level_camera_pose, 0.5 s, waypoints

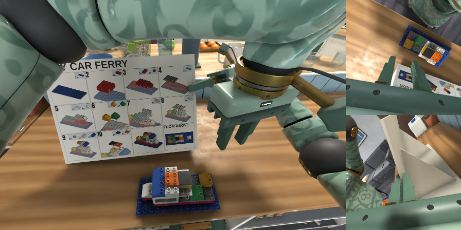R 58 218 363, -95 22 -24, -10 50 86, 3. L 114 215 165, 0 100 0, -96 0 -29, 32. Base. Head 10 42. Camera 435, 0 67 74, 100 0 0
R515554341405522476490550586003 L529554291500600500404500471032 B500500500 E500500

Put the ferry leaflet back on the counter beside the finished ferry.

R515563341405520476489550586000
